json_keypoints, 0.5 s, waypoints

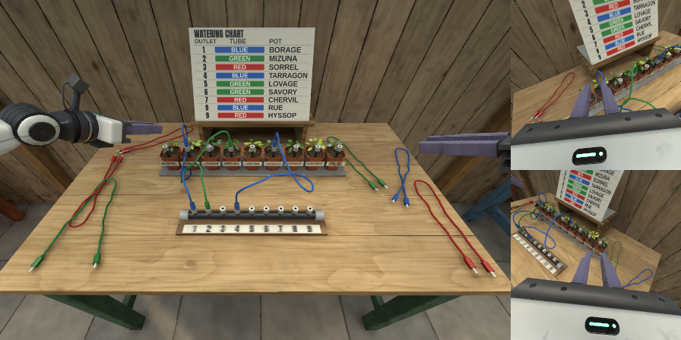R 514 -380 286, 70 45 -56, 54 -84 0, 24. L 660 292 229, 76 -37 -54, -42 -91 4, 24. Base. Head 0 45. Camera 151 0 575, 70 0 -71, 0 -100 0
{"right": {"points": [430.5, -433.4, 352.7, 502.3, -360.9, 285.7, 526.3, -398.3, 285.8]}, "left": {"points": [569.3, 336.7, 293.1, 650.7, 271.7, 229.5, 669.4, 311.9, 227.8]}, "base": [0.0, 0.0, 0.000], "head": [0.001, 0.792]}

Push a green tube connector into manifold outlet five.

{"right": {"points": [430.5, -433.2, 352.5, 502.3, -360.9, 285.4, 526.3, -398.2, 285.6]}, "left": {"points": [578.2, 431.2, 241.8, 653.8, 379.0, 154.3, 658.2, 461.1, 147.9]}}
